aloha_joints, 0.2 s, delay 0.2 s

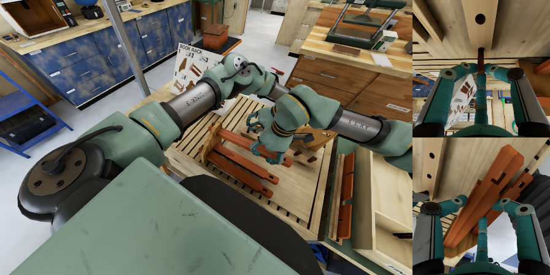R joints 86 13 -87 110 -135 114 60, 422 10 159, 7 0 -100, -100 3 -7, 41, tips 0 -35 147, 20 15 144, -20 15 144. L joints 92 -1 -124 58 -121 107 -127, 587 122 83, 1 51 -86, -87 -42 -26, 8, tips 0 13 146, 12 -7 146, -8 -4 146. Torso joints 487. Base. Camera 89 41 612, 48 34 -81, 57 -82 0
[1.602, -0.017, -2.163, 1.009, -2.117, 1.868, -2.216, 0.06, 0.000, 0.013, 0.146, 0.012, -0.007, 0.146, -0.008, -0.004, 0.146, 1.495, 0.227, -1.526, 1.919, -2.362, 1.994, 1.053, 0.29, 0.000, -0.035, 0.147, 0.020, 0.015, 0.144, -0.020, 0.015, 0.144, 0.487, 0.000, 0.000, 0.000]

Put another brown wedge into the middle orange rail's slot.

[1.659, 0.003, -2.131, 1.052, -2.134, 1.934, -2.250, 0.00, 0.000, 0.011, 0.145, 0.009, -0.005, 0.144, -0.006, -0.003, 0.145, 1.495, 0.227, -1.527, 1.919, -2.362, 1.994, 1.053, 0.18, 0.000, -0.021, 0.143, 0.018, 0.005, 0.142, -0.021, 0.008, 0.143, 0.487, 0.000, 0.000, 0.000]
